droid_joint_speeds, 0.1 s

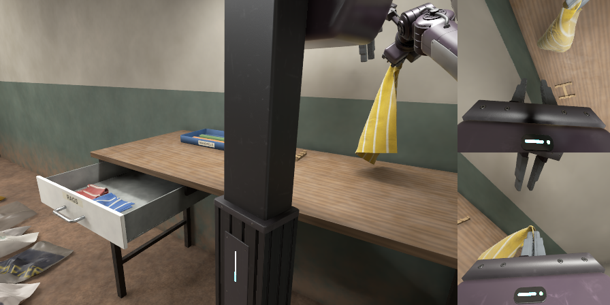R joints -10 26 -25 141 -5 -54 -21, 464 -52 1240, 83 40 -40, 56 -54 63, 2. L joints 122 27 -115 100 -66 14 61, 539 78 1261, 25 -9 -96, -94 21 -26, 29. Torso joints 944. Base. Camera -516 -378 1202, 62 73 -28, 76 -65 0

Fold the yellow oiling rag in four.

[0.37, -0.63, 0.78, -0.07, -2.27, -0.44, 1.19, 1.00, -0.10, 0.47, 0.02, 0.42, 0.24, -0.24, 0.26, 0.74, 0.000, 0.000, 0.000, 0.00]
